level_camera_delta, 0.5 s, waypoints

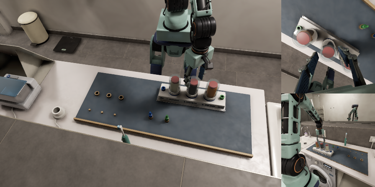R 175 747 596, 0 100 0, -85 0 -53, 67. Base. Camera 914, -8 81 58, 100 9 0

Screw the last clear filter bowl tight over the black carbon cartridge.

R500500501499381501500 B500500500
